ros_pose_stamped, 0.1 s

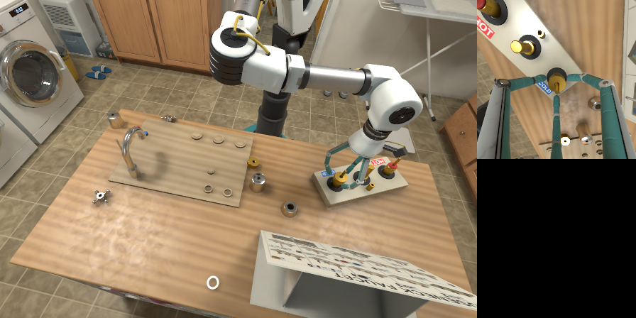R 568 -246 84, 0 0 -100, 1 -100 0, 53, tips 0 -32 200, 29 16 200, -28 17 200. Base. Camera 699 -757 698, -47 36 -81, 55 83 5
pose: {position: {x: 0.5685, y: -0.2460, z: 0.0844}, orientation: {x: -1.000, y: -0.003, z: 0.001, w: 0.001}}
gripper: {position: 0.0525}
thumb: {thumb_x: 0.0000, thumb_y: -0.0324, thumb_z: 0.1998}
index: {index_x: 0.0287, index_y: 0.0160, index_z: 0.1999}
middle: {middle_x: -0.0283, middle_y: 0.0166, middle_z: 0.1998}
base: {forward: 0.0000, left: 0.0000, turn_left: 0.000}

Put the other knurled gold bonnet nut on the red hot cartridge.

pose: {position: {x: 0.5485, y: -0.2616, z: 0.1051}, orientation: {x: -0.999, y: -0.030, z: 0.013, w: -0.010}}
gripper: {position: 0.0518}
thumb: {thumb_x: 0.0000, thumb_y: -0.0320, thumb_z: 0.1997}
index: {index_x: 0.0281, index_y: 0.0160, index_z: 0.1999}
middle: {middle_x: -0.0280, middle_y: 0.0162, middle_z: 0.1999}
